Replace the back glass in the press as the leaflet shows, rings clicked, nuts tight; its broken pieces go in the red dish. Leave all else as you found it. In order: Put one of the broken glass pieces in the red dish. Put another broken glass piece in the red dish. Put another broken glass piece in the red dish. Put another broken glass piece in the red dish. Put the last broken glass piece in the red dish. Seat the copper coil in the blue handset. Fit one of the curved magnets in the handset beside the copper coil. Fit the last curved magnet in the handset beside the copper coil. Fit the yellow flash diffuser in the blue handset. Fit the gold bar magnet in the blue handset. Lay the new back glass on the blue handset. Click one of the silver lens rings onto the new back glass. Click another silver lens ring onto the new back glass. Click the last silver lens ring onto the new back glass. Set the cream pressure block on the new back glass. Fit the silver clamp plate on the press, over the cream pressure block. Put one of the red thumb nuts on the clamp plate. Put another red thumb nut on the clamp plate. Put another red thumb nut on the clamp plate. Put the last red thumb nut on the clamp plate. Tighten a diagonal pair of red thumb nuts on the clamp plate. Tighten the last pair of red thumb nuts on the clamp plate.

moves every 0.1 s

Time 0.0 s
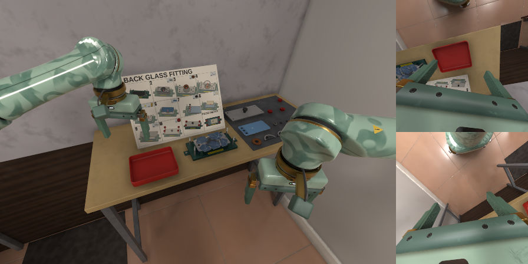C540 R543598297500600501400500509110e613539276 L448584341500600501400500510110e394545295 E505540

L500499499
L496499489
R500499499 L490499474
L485499459
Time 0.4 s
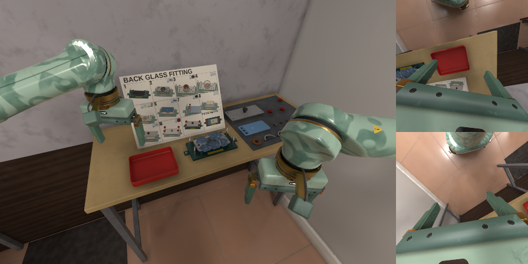C540 R543598297500600501400500509110e613539276 L445584334500600501400500510110e390544291 E505540

L481499448
L479499442
L478499441
L480499444498499500500
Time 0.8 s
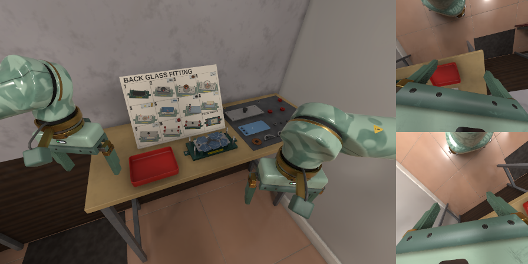C540 R543598297500600501400500509110e613539276 L437584312500600502400500510110e375542275 E505540

L482499450
L486500459
L489500468
L493500480
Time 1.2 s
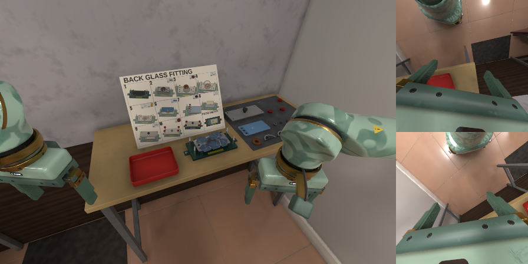C540 R543598297500600501400500509110e613539276 L430584293500600501400500509110e367541261 E505540

L497500492
R500500500
hold
hold
L500499499
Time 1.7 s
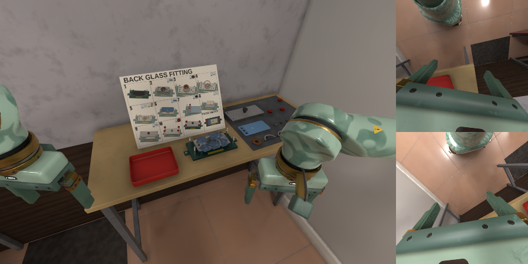C540 R543598297500600501400500509110e613539276 L429584292500600500400500509110e366541259 E505540

R498500498499501501500
R495501496498502503500
R493502494496503504500e500501500
R490503491495504505500e500499500
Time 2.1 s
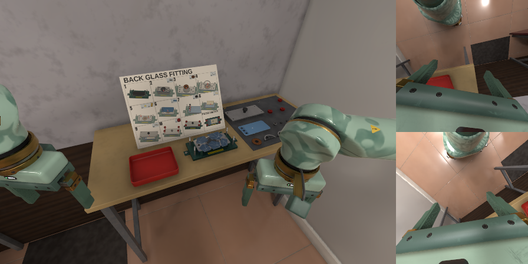C540 R540599295495600496401496513110e613539276 L429584292500600500400500509110e366541259 E505540

R486502489493506507500e501502500
R483502487491508509500e500504500
R481501486490509511500e503505498
R478499484488511512500e502505498
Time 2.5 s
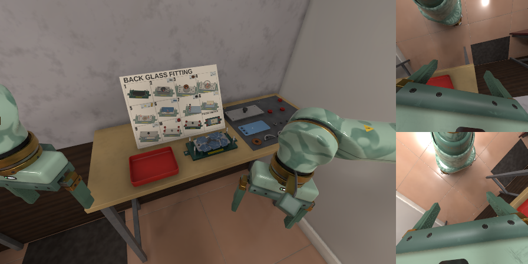C540 R533600289480597484405485527110e613540276 L429584292500600500400500509110e366540259 E505540

R474497482485514513500e501506499
R470494483483517515500e500506499
R468490485480519515500e503507498
R467486487478522515500e502508498
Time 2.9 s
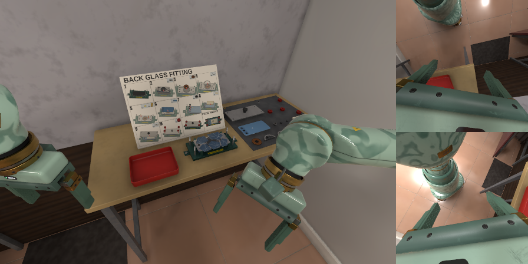C540 R519597282454582467420478556110e613543276 L429584292500600500400500509110e366541259 E505540

R466482491475524515500e502509498
R466477497472527516500e502509497
R467475505470530515500e502509497
R469473513467532514500e502510497
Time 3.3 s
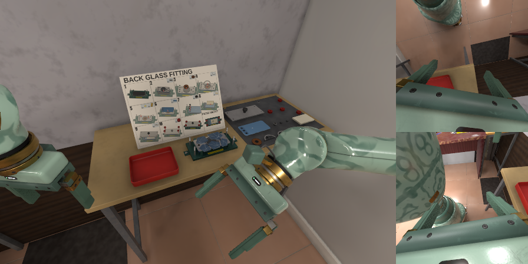C540 R504587282424553464456497590110e614546275 L429584292500600500400500509110e366541259 E505540

R472473522464533513500e502511497
R477474532461536512500e502510497
R483477540457537511500e502509497
R490481547455537511500e502507497
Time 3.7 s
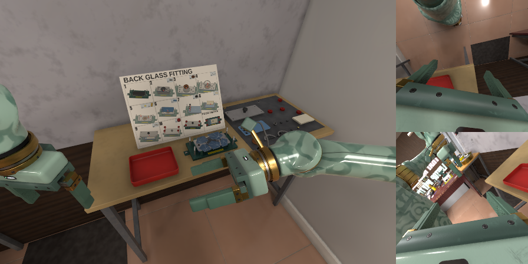C540 R495577294405526484497544590110e614550275 L429584292500600500400500509110e366540259 E505540

R497485552452538510500
R503491552450537510500
R509496551447537511500
R514501547446537512500
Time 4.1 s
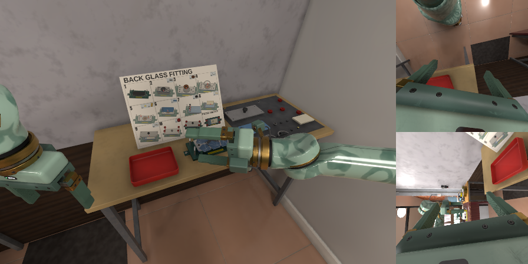C540 R497573320406516530521597513110e614550275 L429584292500600500400500509110e366541259 E505540

R518506540447536513500
R521511532448535513500
R523515523449534513500
R525520514450535512500e500493501
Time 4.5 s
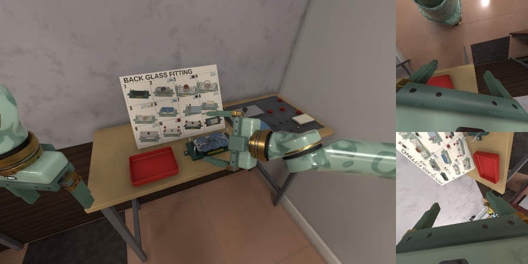C540 R506579333425536556488575435110e614549275 L429584292500600500400500509110e366541259 E505540

R526524505454534510500e499491502
R526525498457534509500e499492502
R525524490459533507500e499493502
R525523483461532505500
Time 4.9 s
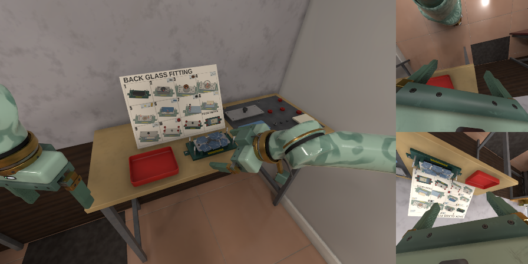C540 R517589331448565555442520421110e614545275 L429584292500600500400500509110e366540259 E505540

R525521478465531502500
R524519474468530500500e498493502
R523515471471528498500e497495502
R522511470474526496500e498494502
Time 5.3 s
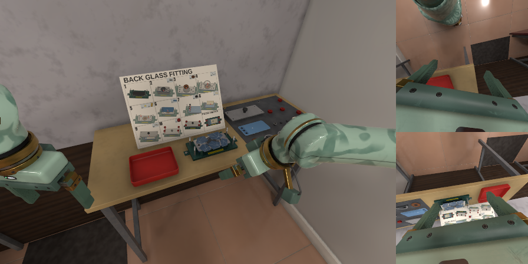C540 R528597320469587537412490453110e614543275 L429584292500600500400500509110e366541259 E505540

R520508470476524495500e498494502
R518505471480521494500e498495502
R517502472483519493500e498494502
R516500475485516494500e499495501
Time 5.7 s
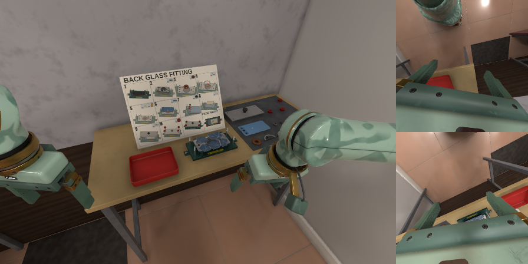C540 R536599308486597518402489486110e613541276 L429584292500600500400500509110e366541259 E505540

R514499478487514494500e499496501
R512498481489512494500e497496502
R510497484492509494500e499496501
R508498486493507495500e499498501
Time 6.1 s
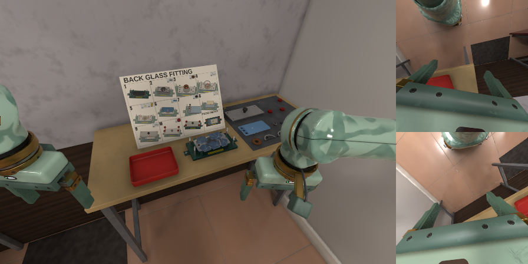C540 R541599300496600505400496504110e613539276 L429584292500600500400500509110e366541259 E505540

R506498490495506496500e499498501
R504498494497504497500e499498501
R502498497
R501499498
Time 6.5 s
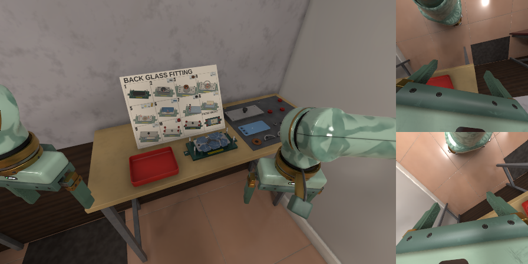C540 R543598298500600501400500509110e613538276 L429584292500600500400500509110e366541259 E505540

hold
hold
hold
R500497500e498489500 L500496500
R499490500e497471498 L500490499e500497499
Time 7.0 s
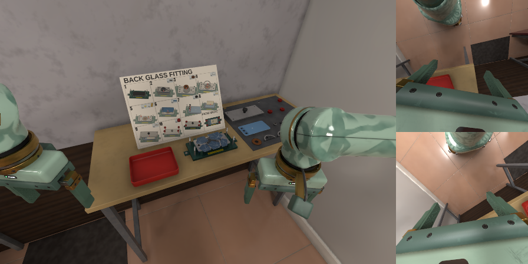C540 R543598298500600501400500509110e613537276 L429583292500600500400500509110e366541259 E505540

R499484499e496461496 L499485499e501492498
R500485499e495463495 L500486499e500489499
R500492500e497474497 L501492500
Re498487499
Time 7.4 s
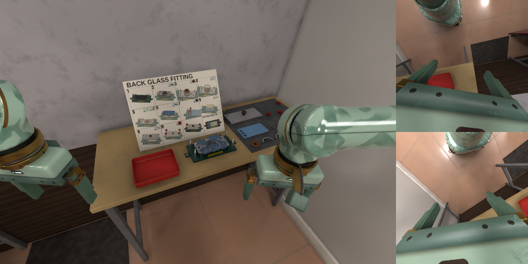C540 R543599300500600501400500508110e611527277 L430584295500600500400500509110e367543261 E505540

L500500500
R500499499500501500500
hold
hold
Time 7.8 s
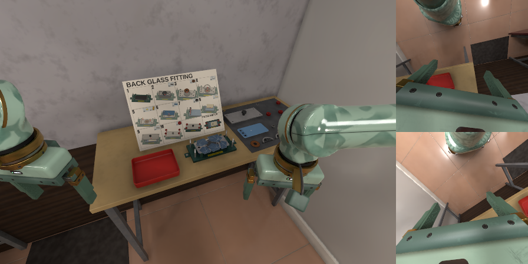C540 R543598300500600501400500509110e611526277 L430584294500600500400500509110e367543261 E505540

hold
B502498502
B505496504
B507495506
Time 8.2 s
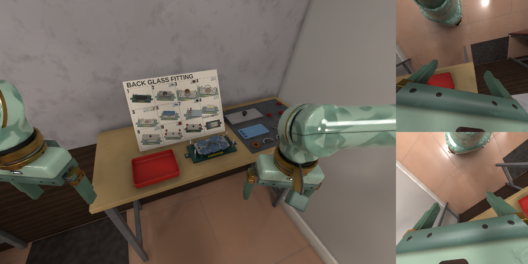C540 R543598300500600501400500509110e611526276 L430584294500600500400500509110e367543261 E505540

B509494507
B512492509
B514491511
B516489513
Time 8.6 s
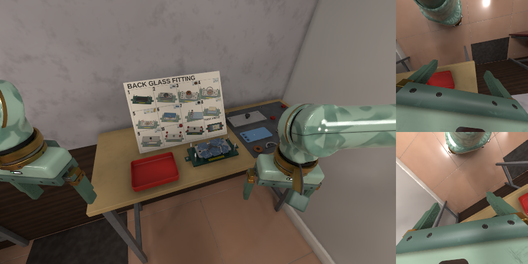C540 R543598300500600501400500509110e611526277 L430584294500600500400500509110e367543261 E505540

B518487514
B519487515
B521486517
B523484519
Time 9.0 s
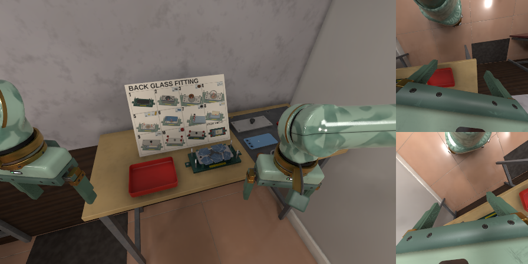C540 R543598300500600501400500509110e611526277 L430584294500600500400500509110e367543261 E505540

B525483520
B526483520
B526482521
B527481522
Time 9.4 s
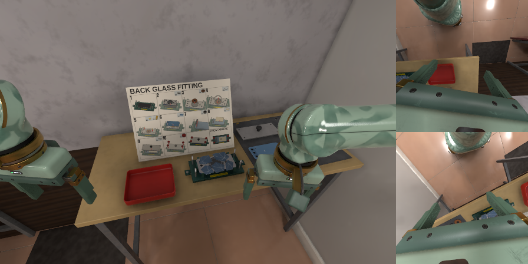C540 R543598300500600501400500509110e610526274 L430584294500600500400500509110e366543261 E505540

B529481523
B529480523
B529480523
B530480524
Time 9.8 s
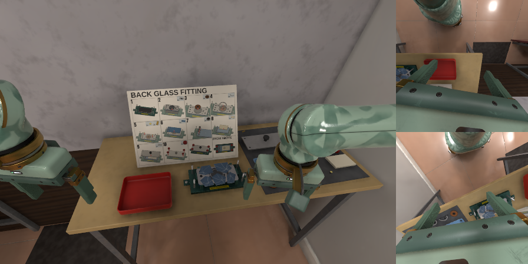C540 R543598300500600501400500509110e610526274 L430584294500600500400500509110e366543261 E505540

B530480523
B529480523
B529480523
B529481523
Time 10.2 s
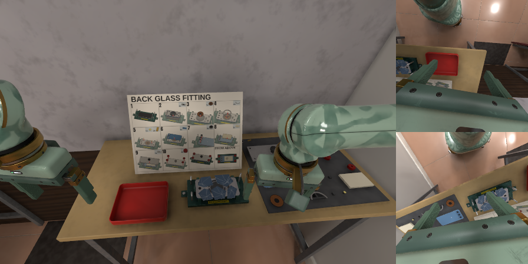C540 R543598300500600501400500509110e610526274 L430584294500600500400500509110e366543261 E505540

B528481522
B526482521
B526482521
B524483519
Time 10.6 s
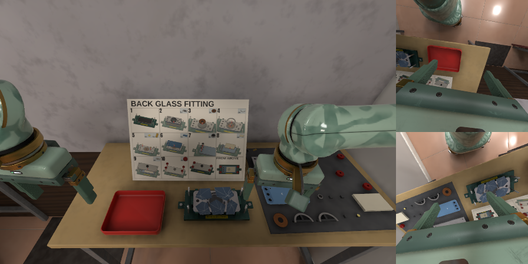C540 R543598300500600501400500509110e610526275 L430584294500600500400500509110e366543261 E505540

B523484518
B521486517
B519487516
B518488514
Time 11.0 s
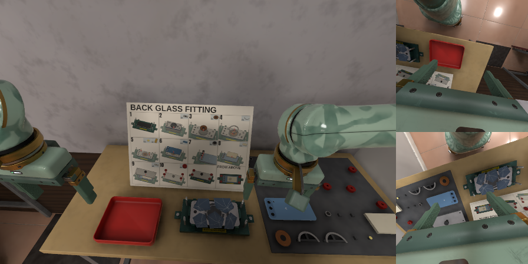C540 R543598300500600501400500509110e610526275 L430584294500600500400500509110e366543261 E505540

B516489512
B514490511
B511492509
B509494507
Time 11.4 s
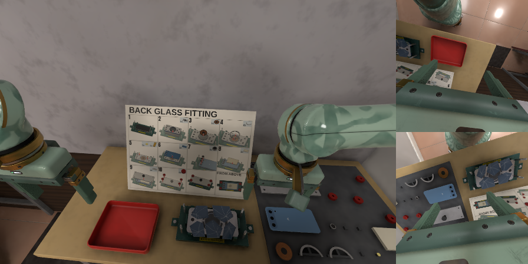C540 R543598300500600501400500509110e610526276 L430584294500600500400500509110e366543261 E505540

B507495506
B505496504
hold
hold
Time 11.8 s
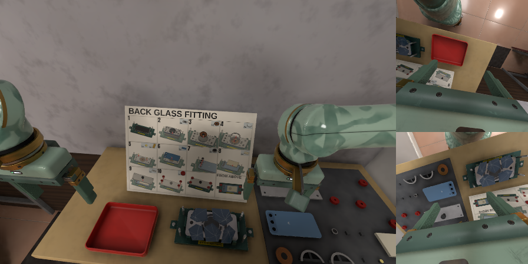C540 R543598300500600501400500509110e611526277 L430584294500600500400500509110e367543261 E505540

hold
hold
hold
E497502
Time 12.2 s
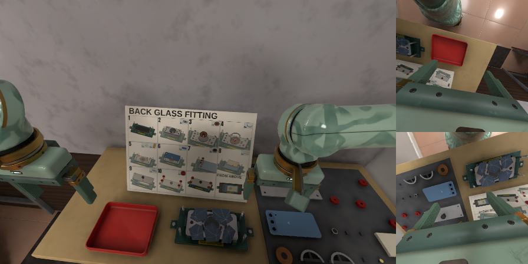C540 R543598300500600501400500509110e611526277 L430584294500600500400500509110e367543261 E505540

E482512
E461526
E449534
E458528
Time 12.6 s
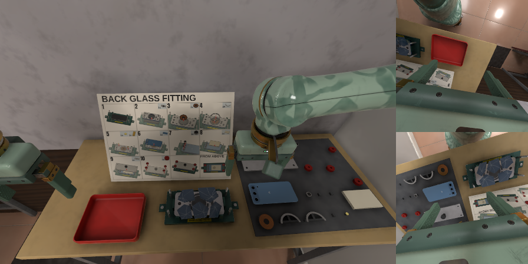C546 R531596307500600501400500494110e602524295 L420581284500600500400500493110e363540241 E496546

hold
hold
hold
hold
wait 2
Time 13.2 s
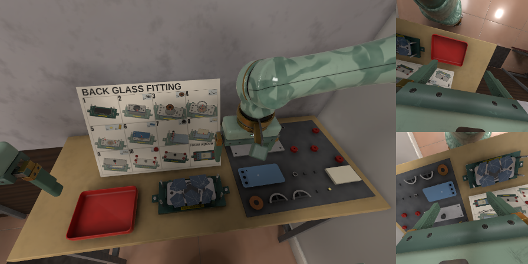C549 R527595309500600501401500488110e598523301 L417581280500600500401500488110e363539234 E493549

R512500488500500500487 L516500504500504500500
R524501475500500500460 L534500509500509500497
R533509468500500500460 L549499513500515500500
R535521466499500500469 L556499515500521500495
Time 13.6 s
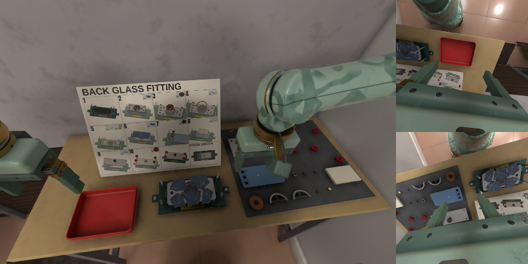C549 R536597300500600501401500488070e607524295 L430581283500600500400500501107e368541251 E493549

R525539474 L560500516500525499500
R513552486 L562500517500528499497
R506552495 L562500518500530499500e552509557
R502545499500500499500 L561499517501531499500e556512548
